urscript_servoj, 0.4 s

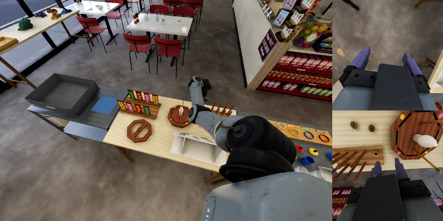R joints 27 30 72 50 77 -72 103, 203 -745 188, 0 0 -100, 96 29 0, 40. L joints -27 16 -20 135 -4 -95 29, 276 168 260, 18 0 -98, 0 -100 0, 94. Torso joints 669. Base. Head -66 55. Camera 190 -66 992, 24 -52 -82, -91 -41 0
servoj([0.4756, 0.5288, 1.2574, 0.8651, 1.3498, -1.2590, 1.7900]) # right
rq_move(145) # right
servoj([-0.4662, 0.2718, -0.3478, 2.3572, -0.0728, -1.6617, 0.5118]) # left
rq_move(0) # left
set_torso([0.669])
set_base([0.000, 0.000, 0.0000])
set_head([-1.1495, 0.9582])

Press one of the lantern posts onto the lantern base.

servoj([0.2581, 0.5487, 1.2429, 0.9394, 1.1572, -1.4810, 1.6720]) # right
servoj([-0.4650, 0.2729, -0.3491, 2.3586, -0.0733, -1.6637, 0.5138]) # left
